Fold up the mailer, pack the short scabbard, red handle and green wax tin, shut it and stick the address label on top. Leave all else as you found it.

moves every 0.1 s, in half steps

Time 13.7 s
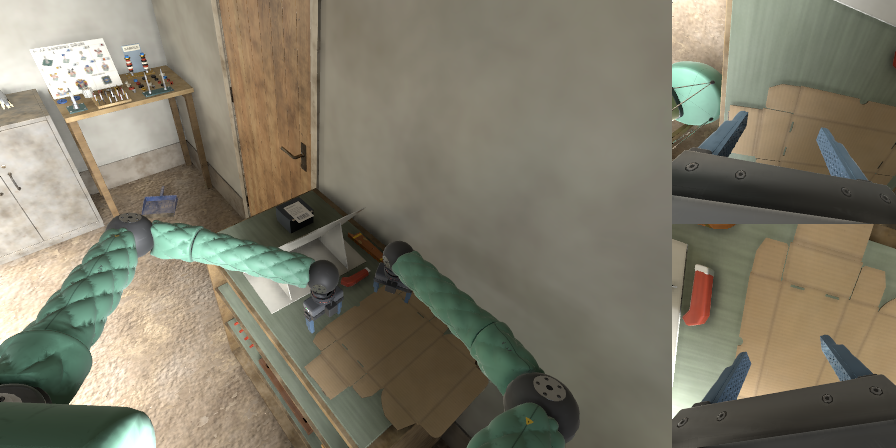C543 R557754439506599514593500462091e596670314 L504755413504600504577494564090e377678420

R501516496500500500491 L501512498500500500496
R501538496500500500476e479530515 L501532496500500500492
R501560496e475538516 L503558495
R501570498500500500462e470546520 L503576495500498500491
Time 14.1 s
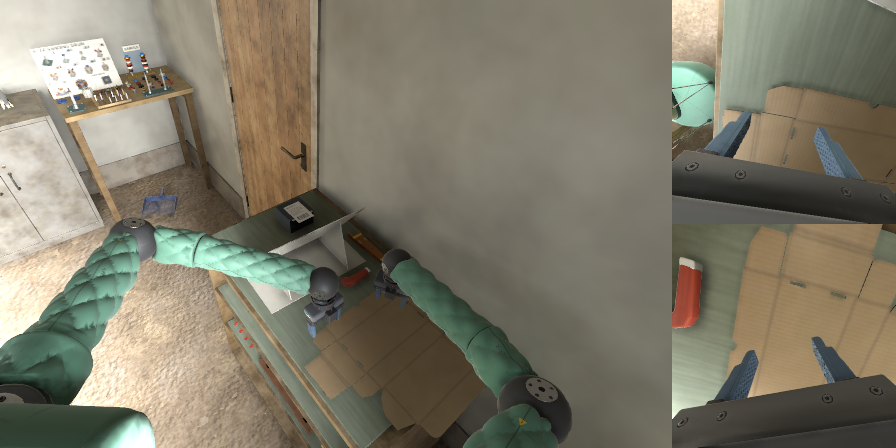C543 R557764438506599513593500462059e595673315 L504764413504600503577495564080e378681420

R503578495e468554520 L502586493
R503576495500500500497e467554518 L502582493
R503562495500500500500e469548516 L503564495500500500500
R499544496e471538515 L503542497
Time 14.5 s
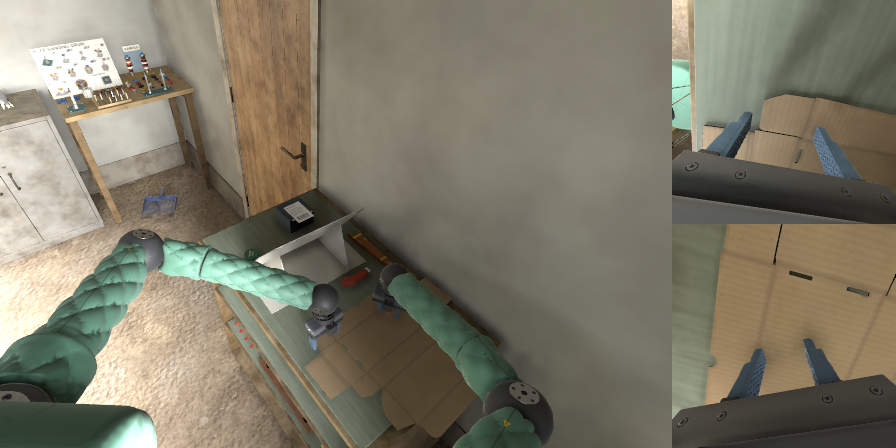C543 R558780438505599513593500462050e591682316 L505780413504600503576495565080e381690418

R499530496 L501526498
R499524496 L501520496
R501512496 L500508498
hold
